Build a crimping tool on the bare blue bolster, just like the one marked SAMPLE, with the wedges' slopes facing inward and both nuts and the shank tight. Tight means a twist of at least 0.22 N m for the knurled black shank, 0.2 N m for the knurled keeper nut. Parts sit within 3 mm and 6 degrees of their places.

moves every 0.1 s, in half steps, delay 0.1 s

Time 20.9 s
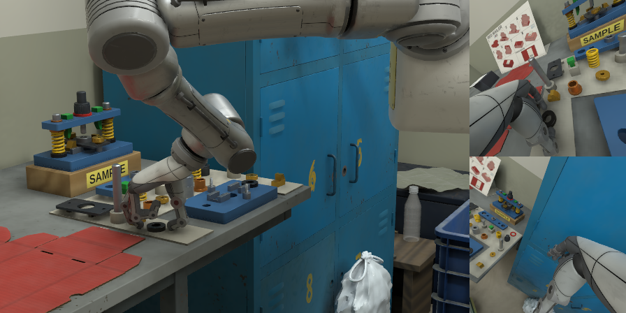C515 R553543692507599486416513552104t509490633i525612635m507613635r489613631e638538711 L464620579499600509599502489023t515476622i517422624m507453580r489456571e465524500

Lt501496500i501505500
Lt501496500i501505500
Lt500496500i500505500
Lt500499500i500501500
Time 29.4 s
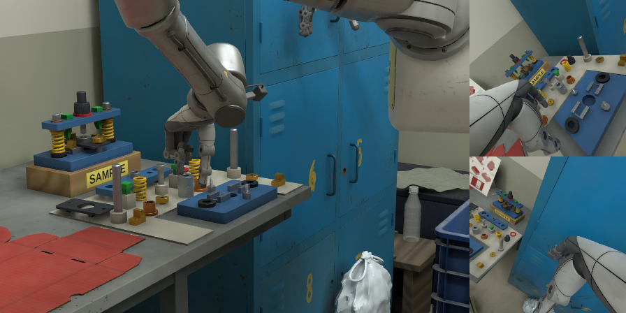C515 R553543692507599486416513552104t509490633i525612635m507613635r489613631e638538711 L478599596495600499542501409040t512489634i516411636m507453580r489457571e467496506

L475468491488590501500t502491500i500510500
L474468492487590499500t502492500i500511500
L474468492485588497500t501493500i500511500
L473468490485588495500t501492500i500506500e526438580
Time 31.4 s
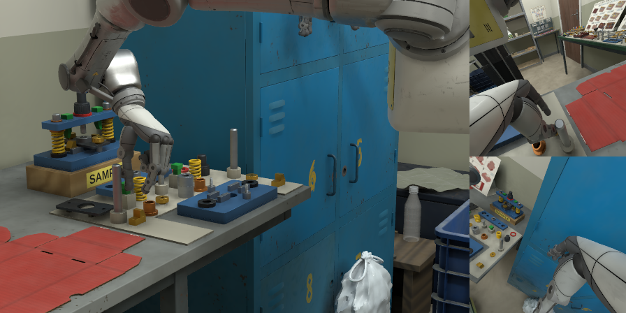C515 R553543692507599486416513552104t509490633i525612635m507613635r489613631e638538711 L455606588484595473416501554011t515469634i516431635m507453580r489457572e473515553

L504522499
L502506498
hold
hold
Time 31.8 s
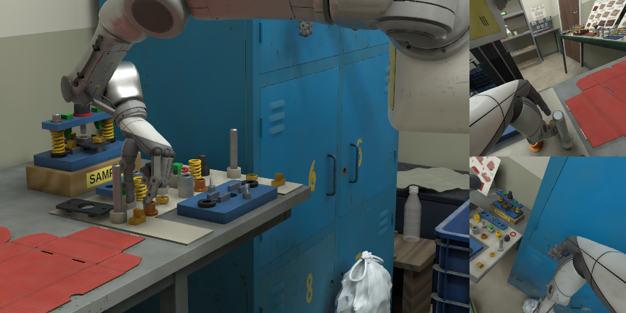C515 R553543692507599486416513552104t509490633i525612635m507613635r489613631e638538711 L456609588483595473416500554011t515469634i516431635m507453580r489457572e473518554

hold
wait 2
L502512498
L502524498
L502526498
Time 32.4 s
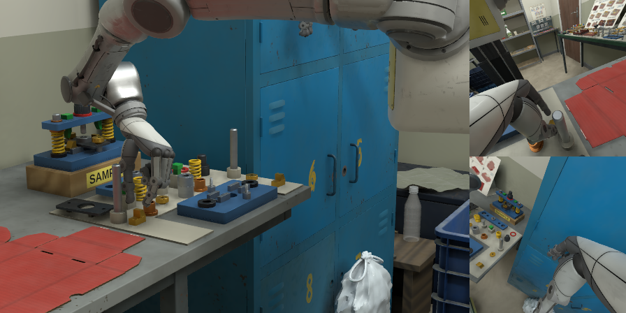C515 R553543692507599486416513552104t509490633i525612635m507613635r489613631e638538711 L456611588483595474416500554011t515469634i516431635m507453580r489457572e473520554

L502518498t500497500i500501500
L503512497t501495500i501504500
Li501505500
L502498498t501495500i500505500
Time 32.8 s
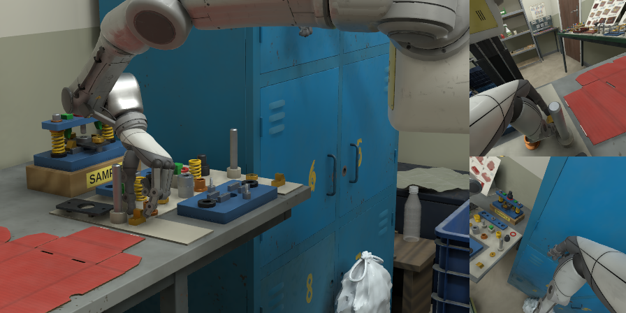C515 R553543692507599486416513552104t509490633i525612635m507613635r489613631e638538711 L456615588483595474416500554006t516465634i517433635m507453580r489457572e474523555

Lt500499500i500501500
Lt501494498i501505498m500500499r500500499
Lt501489496i502511496m500500496r500500497
Lt501486495i502514495
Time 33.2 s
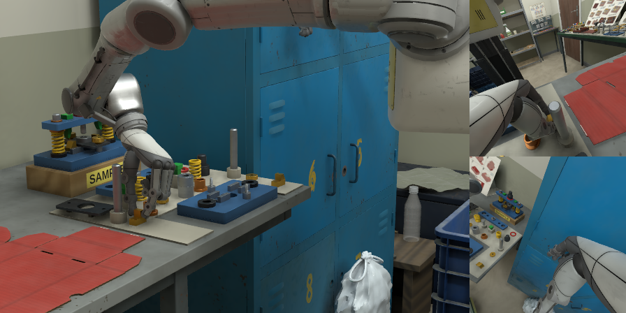C515 R553543692507599486416513552104t509490633i525612635m507613635r489613631e638538711 L456615588483595474416500554004t516464635i517435636m507453580r489457571e474522555

L502496498t501487496m500500497r500500497
L502490498t501487496m500500497r500500497
L502480498t501487496m500500497r500500497
L502460498t501487496m500500497r500500497
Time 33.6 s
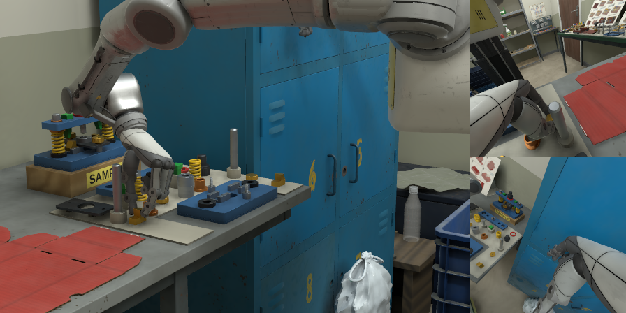C515 R553543692507599486416513552104t509490633i525612635m507613635r489613631e638538711 L456614588483595474416500554002t516463634i517436635m507453576r489457567e473522555

L502438498502498500500t501487496m500500497r500499497
L504416499502494500500t501487496m500500497r500499497
L508408500504484501500t501487496m500500497r500499497
L517422504513456503500t501487496m500500497
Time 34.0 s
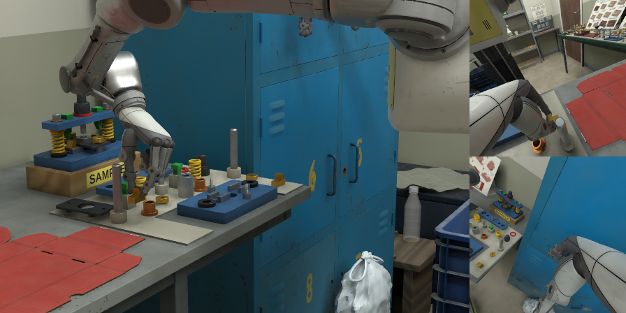C515 R553543692507599486416513552104t509490633i525612635m507613635r489613631e638538711 L456599589484595474414499551002t516463634i517436635m507453571r489456563e472508550

L526446508520430506500t501487496m500499497r500499498
L531472510522416505500t501487496e479476413
L531490511521412503500t500487496r500498499e482484410
L534502513520412500500t500487496e484496409
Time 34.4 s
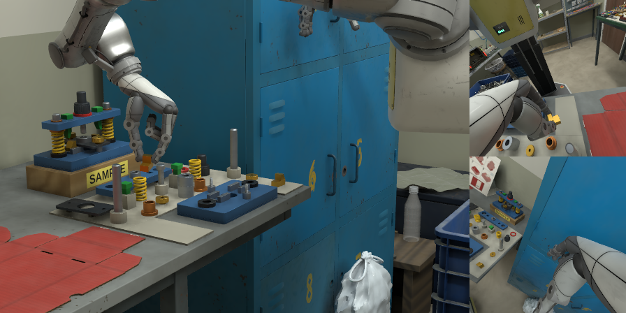C515 R553543692507599486416513552104t509490633i525612635m507613635r489613631e638538711 L462590592490598481400490502003t516463634i517436635m507452568r489455561e467501532

L534508513520410498500t500487496
L532512513518410496500t500487496
L531516511515410495500t500487496
L534516513513410493500t500487496
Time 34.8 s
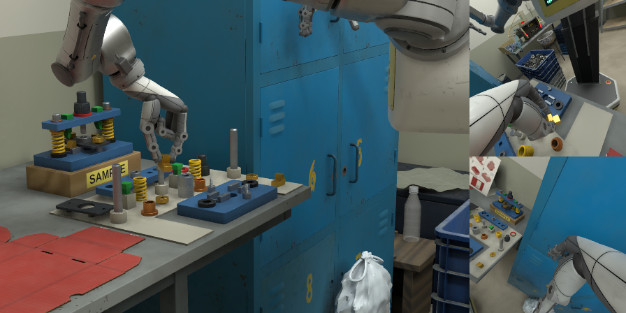C515 R553543692507599486416513552104t509490633i525612635m507613635r489613631e638538711 L468591595499599488416493446003t516463634i517436635m507452568r489453560e466501517

L534516513513410493500t500487496
L534516513510410492500t500487496
L533518511508412488500t500487496
L534518513505412485500t500487496
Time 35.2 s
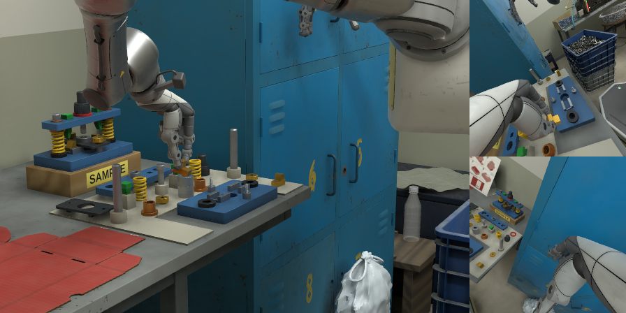C515 R553543692507599486416513552104t509490633i525612635m507613635r489613631e638538711 L475595599509600498467501406003t516463634i517436635m507452568r489453560e466499505

L534518513502412483500t500487496
L534518513498412482500t500487496
L534518513496412480500t500487496
L532518513494414481500t500487496e498504554
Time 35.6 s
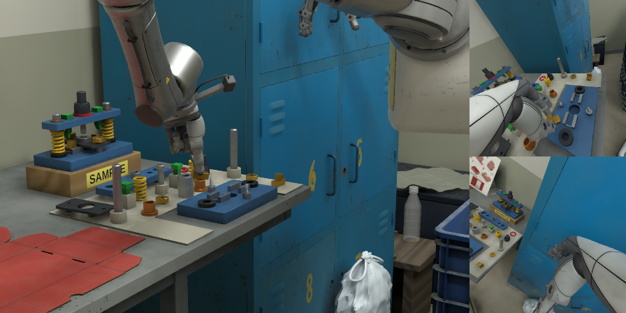C515 R553543692507599486416514552104t509490633i525612635m507613635r489613631e638538711 L484599603521597510539501408003t516463634i517436635m507452568r489453560e468492513

L529520510492420481500t500487496e491540533
L523526503492436483500t500487496e487560515
L518528500493456489500t500487496e487564507
L510518500497478495500t500487496e493542504
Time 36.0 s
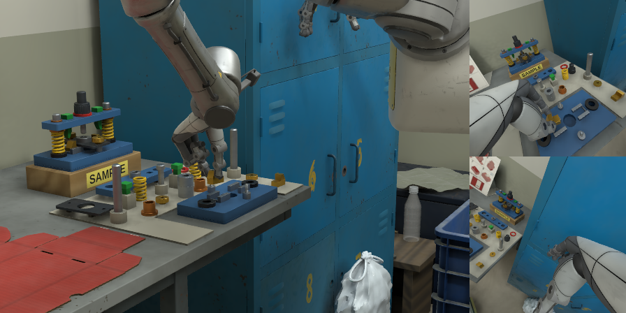C515 R553543692507599486416513552104t509490633i525612635m507613635r489613631e638538711 L489603606528594518579488440003t516463634i517436635m507452568r489453560e465502517

Lt500487496e499518506
Lt500487496
Lt500487496
Lt500487496
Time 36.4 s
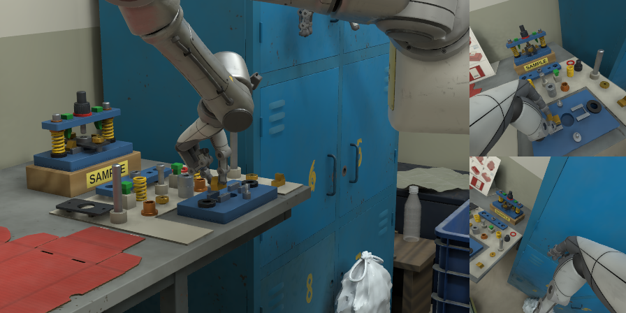C515 R553543692507599486416513552104t509490633i525612635m507613635r489613631e638538711 L490605606528594518582486445003t516463634i517436635m507452568r489453560e465504517

L502500498t500487496
Lt500487496
L502498498t499487496
Lt499487496
L502498498500498500500t499487496
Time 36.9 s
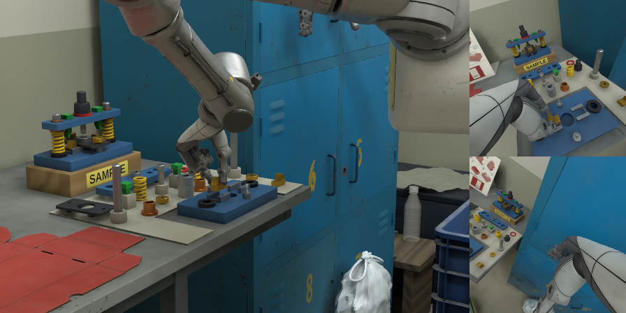C515 R553543692507599486416513552104t509490633i525612635m507613635r489613631e638538711 L490605606528594518582486445003t516463634i517436635m507452568r489453560e465504517

Lt499487496
Lt499487496
Lt499487496
L501502496506498499500t499487496
L503506493509496496500t499487496
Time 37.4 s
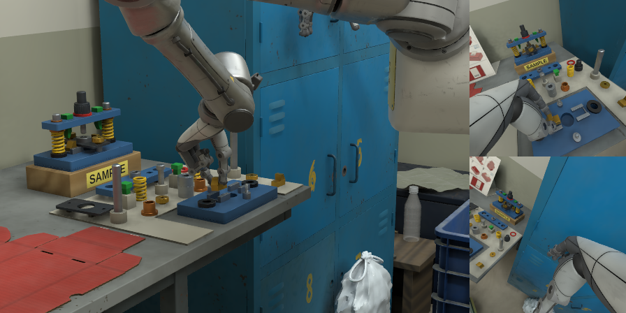C515 R553543692507599486416513552104t509490633i525612635m507613635r489613631e638538711 L490605606528594518583486445003t516463634i517436635m507452568r489453560e465504517

L503510493507496496500t499487496
L501510496t499487496
L500506500t499487496
Lt499487496
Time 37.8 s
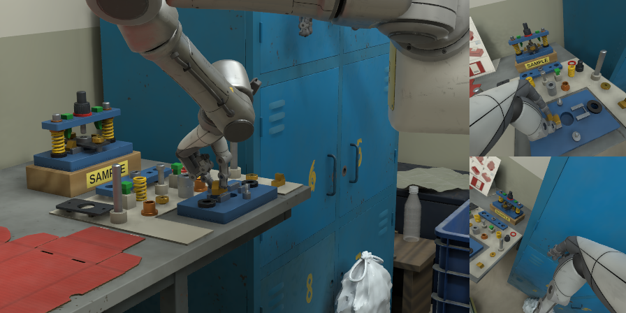C515 R553543692507599486416513552104t509490633i525612635m507613635r489613631e638538711 L490608606529593523584487447003t516463634i517436635m507452568r489453560e464510513

L500498500t499487496
Lt499487496
L500500498503500503500t499487496
L502500498506500507500t499487496
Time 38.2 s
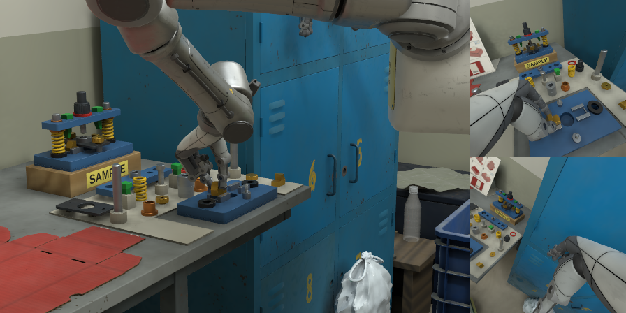C515 R553543692507599486416513552104t509490633i525612635m507613635r489613631e638538711 L490608606529593523584487447003t516463634i517436635m507452568r489453560e464511513

L507502494509500514500t499487496
L508504492513500520500t499487496
L507506494509500514500t499487496
L505506497t499487496e498518502
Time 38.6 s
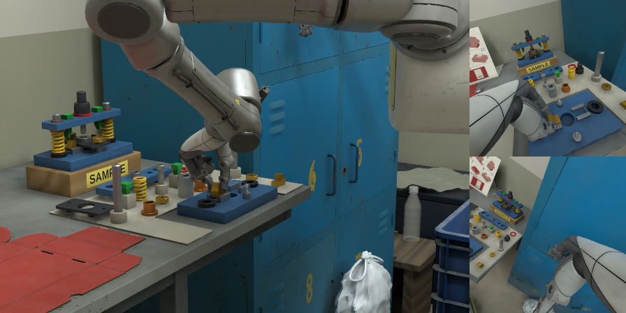C515 R553543692507599486416513552104t509490633i525612635m507613635r489613631e638538711 L490608606519594530584500446003t516463634i517436635m507452568r489453560e464519510

Lt499487496e497502507
L502500498t499487496
Lt499487496
Lt499487496
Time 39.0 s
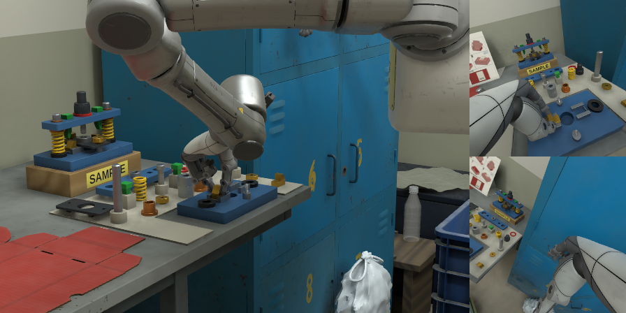C515 R553543692507599486416513552104t509490633i525612635m507613635r489613631e638538711 L491609606518593530584501446003t516463634i517436635m507452568r489453560e464519511

Lt499490497i502510497
L502500498t500497499i501503499
Lt500501500i500499500
L502500500
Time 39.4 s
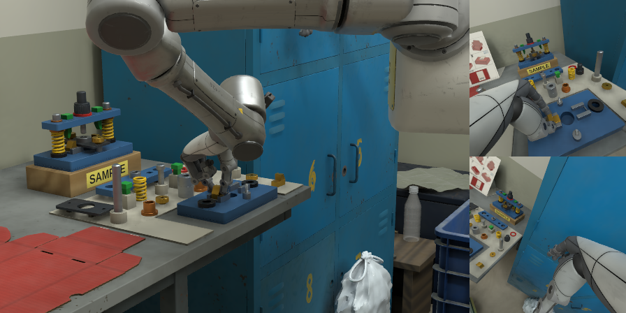C515 R553543692507599486416513552104t509490633i525612635m507613635r489613631e638538711 L491610605518593530584501446004t516463634i517435635m507452568r489453560e464519511

L502496500t500501500i499499500
L505474503
L511452512498500502500t500501500i500499500e502454526
L533454536491502506500t499505500i500496500m500500501r500501501e502444573
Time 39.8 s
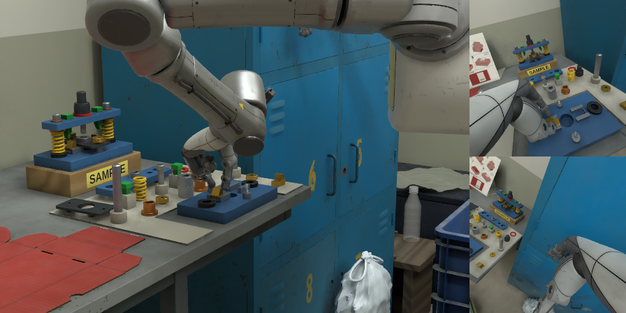C515 R553543692507599486416513552104t509490633i525612635m507613635r489613631e638538711 L491606606518594530584501446006t516465634i517434635m507452568r489453560e464518511

L553470564486504509500m500502504r500502505e511452625
L567492581482504512500i499496500m500501508r500503507e522466653
L571508587480506513500m500500505r500502507e541478665
L572514584480506513500t500501500m500500503r500501506e554486658
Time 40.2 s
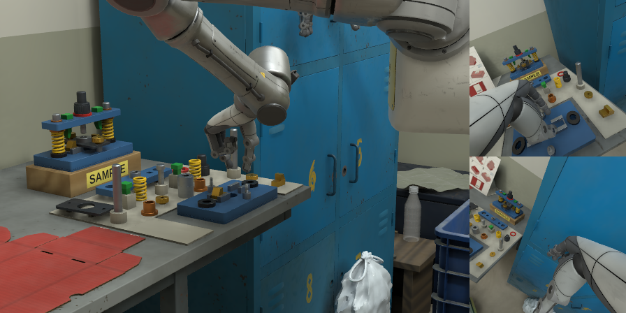C515 R553543692507599486416514553104t509490633i525612635m507613635r489613631e638538711 L502602620512597520583501444013t515470634i516429635m507453574r489456566e467508534

L570514585483506514500m500500502e563492646
L570514583483506514500e573496635
L566516577484504512500m500500502r500500501e573502615
L552516560488504509500m499500502e554524578
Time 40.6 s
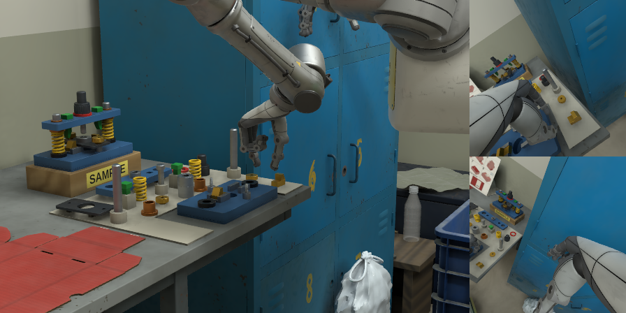C515 R553543692507599486416513552104t509490633i525612635m507613635r489613631e637537711 L517606638504600505580500440014t515470634i516428635m507453576r489457571e480506566

L535514539491504506500m499500502e530540543
L516508519m500500502e510530516
Lm500500503
hold
